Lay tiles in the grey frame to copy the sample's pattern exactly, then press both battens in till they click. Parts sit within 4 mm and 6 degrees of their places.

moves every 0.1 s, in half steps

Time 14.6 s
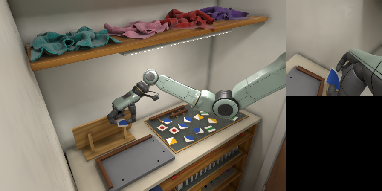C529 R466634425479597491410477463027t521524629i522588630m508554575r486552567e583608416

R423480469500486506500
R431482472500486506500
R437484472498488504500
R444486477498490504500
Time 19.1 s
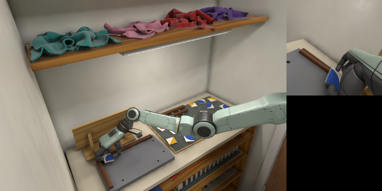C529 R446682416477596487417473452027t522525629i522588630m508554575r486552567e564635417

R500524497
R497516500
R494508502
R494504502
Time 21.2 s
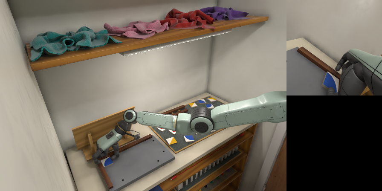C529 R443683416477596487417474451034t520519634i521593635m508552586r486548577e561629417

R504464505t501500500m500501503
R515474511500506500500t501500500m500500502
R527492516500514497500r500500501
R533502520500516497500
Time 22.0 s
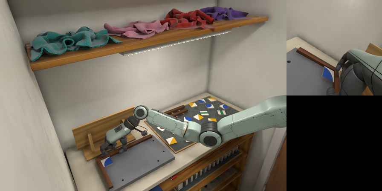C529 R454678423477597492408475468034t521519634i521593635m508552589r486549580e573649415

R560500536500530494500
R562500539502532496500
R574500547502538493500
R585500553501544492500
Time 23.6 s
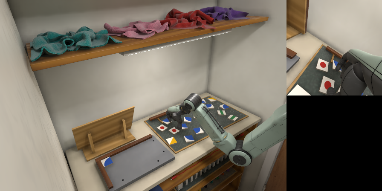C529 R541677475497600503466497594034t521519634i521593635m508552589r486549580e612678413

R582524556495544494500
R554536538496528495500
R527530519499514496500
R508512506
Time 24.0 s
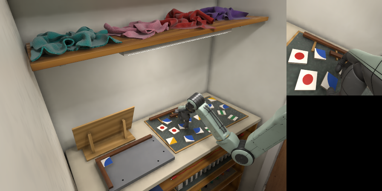C529 R555683484500600500489500599034t521519634i521593635m508552589r486549580e616680414

hold
R500500500500500500500
hold
R500502500
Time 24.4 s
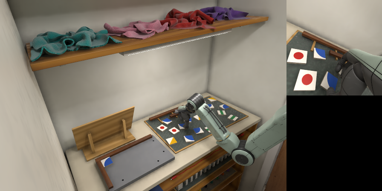C529 R555684484500600500489500599034t521519634i521593635m508552589r486549580e616680414

R499514498
R499532498
R500536497
R499528498
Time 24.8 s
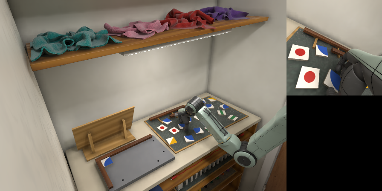C529 R555688484500600500489500599034t521519634i521593635m508552589r486549580e619681412

R500516500
hold
R500508500
hold
Rt500501499i500499499
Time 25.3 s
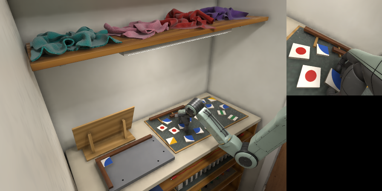C529 R555690484500600500489500599034t521520634i521593635m508552589r486549580e619681412

R500510500t501504495i501495495
R500514500t501508495i501492496
R500514500t501510496i501490497
R500512500t500499502i500499501
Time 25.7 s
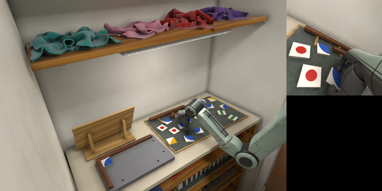C529 R554691484500600500489500599027t522524629i522589630m508552589r486549580e620682411

R500514497t500501502i500498500m500500498r500500498
R500514497499500498500t500504502i501495500m500500496r500500496
Rt500504501
Rt501506498i501491498m500500496r500500497
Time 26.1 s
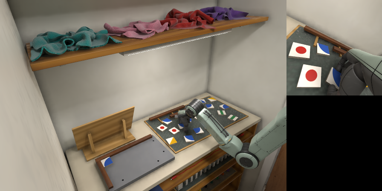C529 R554691484499600500490499599027t522525630i522589631m508552586r486549576e620682411

R500510500t501506497m500500496r500500497
R500504500m500500496r500500497
R500492497m500500496r500501497
R500478497m500500496r500501497
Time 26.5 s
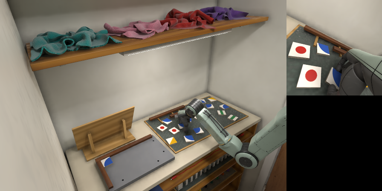C529 R554691484500600500489500599027t522525629i522588630m508552581r486549573e620682411

R496454495
R488432489500498500500m500501497r500501497
R460438469503496500500
R428462443504492499500
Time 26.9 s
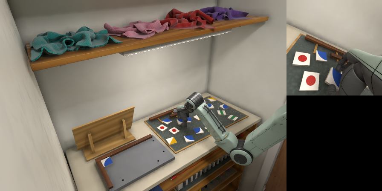C529 R550679480499600501488499599027t522525629i522588630m508553577r486551569e612679414

R409482425504488499500m500501499r500501498
R404492422504488502500
R405498423504488502500
R408500423504488502500
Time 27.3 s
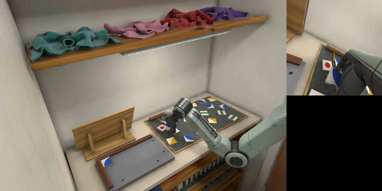C529 R529677464500600505479495598028t522525629i522588630m508554576r486552567e602675408

R407500422505488503500
R407500422505488503500
R404500422505488503500
R405500423504488505500
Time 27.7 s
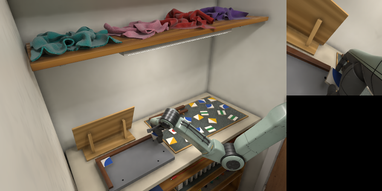C529 R507677447498600509471490595028t522525629i522588630m508554576r486552567e592670400

R408500423503488503500
R408500423505488503500
R405500423504488505500
R405500423504488505500
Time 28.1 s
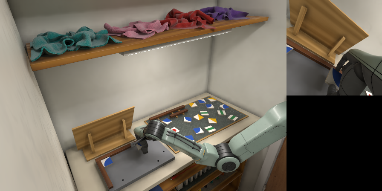C529 R486677430496599513462487592028t522525629i522588630m508554576r486552567e581662393

R406498425504488505500
R408500423504488505500
R415502428504488505500
R424506439504490505500
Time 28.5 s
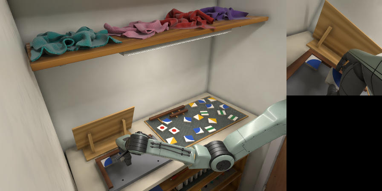C529 R465677414493598516455483587028t522525629i522588630m508554576r486552567e569650385

R432510448501492504500
R448520461501494504500
R467524473501494504500
R482516489
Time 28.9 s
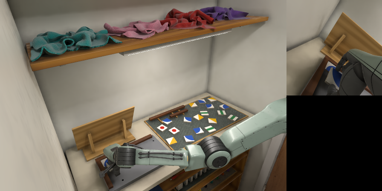C529 R453681404491598518451480585028t522525629i522588630m508554576r486552567e562640380

R494504500
hold
hold
hold
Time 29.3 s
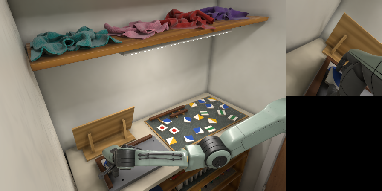C529 R452682404490598517450480584028t522525629i522588630m508554576r486552567e562639380

R501502502t499506499
R500510503
R498520501502498499500
R497520503
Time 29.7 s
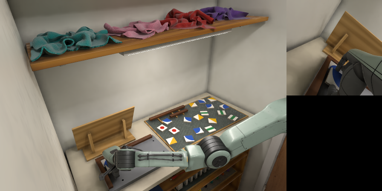C529 R452684405490598518450480584028t521524629i522588631m508554576r486552567e562639380

R496514501
R494506502
R494502502
hold
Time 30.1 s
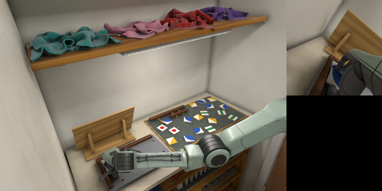C529 R451687405490598518450480584028t521524629i522588631m508554576r486552567e561638380

hold
R499500498498502501500
R499498498497504503500
R499498498498504501500
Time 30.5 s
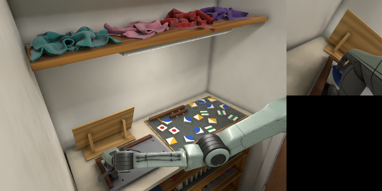C529 R451686405490598517451480585028t521525629i522588631m508554576r486552567e561637380

R498498501
hold
hold
hold
R502502499t501503499i501496499
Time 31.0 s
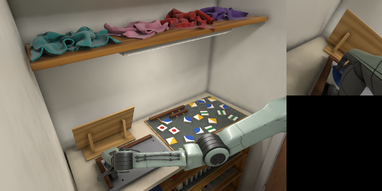C529 R450686405490598517452480585028t521525629i522588631m508554576r486552567e560636380

Rt501500500i500499500
R500496500t500499500i500501500
R501492502501498502500
R501490502t499499500i500501500
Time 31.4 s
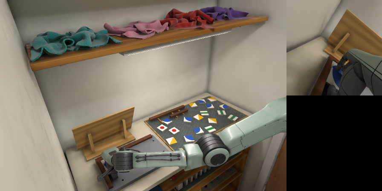C529 R450686405489598517451480585030t521523630i522590631m508554576r486552567e561637380

R501492502t499498500
R497494508t497496504i498504505
R493498514t498497504i499503505m500499506r500498505
R495496510m500498509r500499506
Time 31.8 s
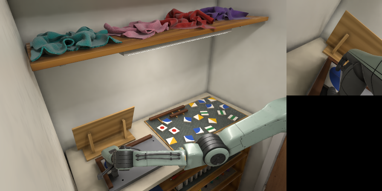C529 R450685406489598517451479585034t519520632i521592634m508554576r486551567e561637381

R500490503t499500501m500498509r500499506
R502476499t499500502r500499505
R506464500t502500501m500500503r500498504
R525472513m500501502r500499504
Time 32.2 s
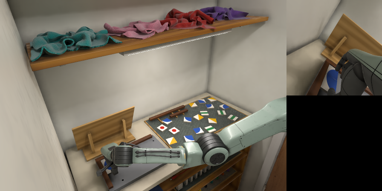C529 R450680407489598517451479585035t519519635i521593636m508552586r486549576e561637381

R549492526499502498500m500501503r500500503
R563502533497504497500m500500502
R571500539497506497500r500500502
R579500546497508497500m500500501
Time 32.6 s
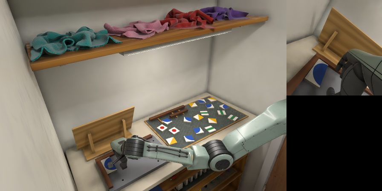C529 R463678413490598516453481586034t521519635i521593636m508552589r486549579e570651385

R587500549496508495500
R598500553496508495500
R606500559496508495500
R610500561496508495500
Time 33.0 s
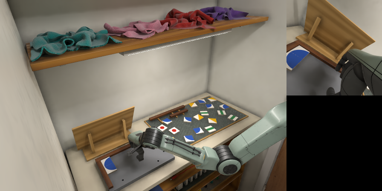C529 R484678424492599513458485589035t521519635i521593636m508553590r486549580e583664390

R613500561496508495500
R612500562495510494500
R612500562495510494500
R612500562496510495500
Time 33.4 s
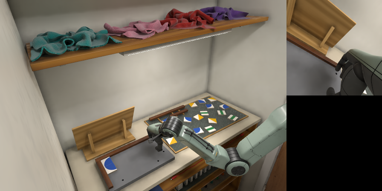C529 R506677436495599510463488592035t521519635i521593636m508553590r486549580e597674396

R614500563496508495500
R614498563495508497500
R612500562495510497500
R612500562495510494500
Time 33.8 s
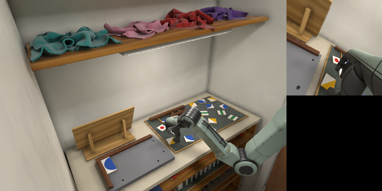C529 R535677450496600506469493595035t521519635i521593636m508553590r486549580e611680401

R612500562495510494500
R612500562496510495500
R613502561495508497500
R613508561495508497500
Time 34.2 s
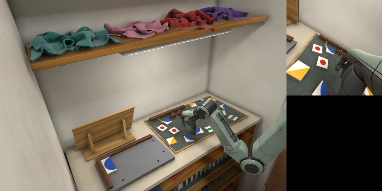C529 R560677463499600502475498597035t521519635i521593636m508553590r486549580e623684404

R599520554497508497500
R565532536497506497500
R535532520
R515518508
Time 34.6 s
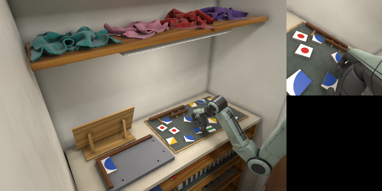C529 R576683471500600499479501598035t521519635i521593636m508553590r486549580e633686403

hold
hold
R497520500502502499500
R497538500
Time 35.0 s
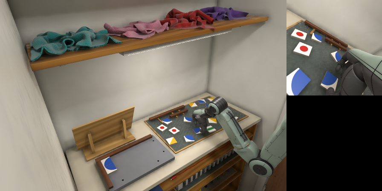C529 R576685471500600500479500598035t521519635i521593636m508553590r486549580e634687402

R500536500
R500524500
R500514500
hold
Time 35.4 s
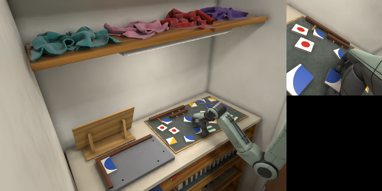C529 R576690471500600500480500598035t521519634i521593636m508553590r486549580e637687400

R500508500500500500500
hold
Rt501502497i501498497
R500512500t501505495i501495495
